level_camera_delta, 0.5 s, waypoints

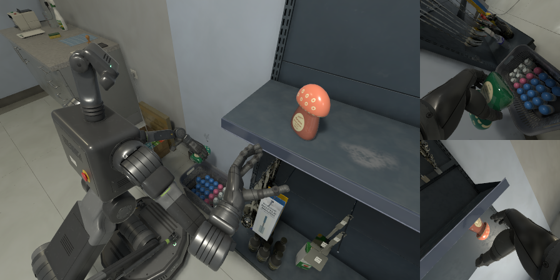R 135 408 303, 91 -25 32, -32 4 95, 96, tips 15 -12 123, 21 106 124, 4 106 125, -13 107 122, -28 104 102. L -107 1041 902, 20 95 23, -79 2 61, 78, tips 15 -1 125, 21 -95 125, 4 -92 125, -12 -91 122, -27 -92 108. Camera 1501, -2 70 71, 100 3 0

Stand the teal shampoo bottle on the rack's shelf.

R500499500500500500500t500500500i500499500m500500501r500500500l499500500 L516461489505496487485t502465498i499528500m500508499r500500500l499498499
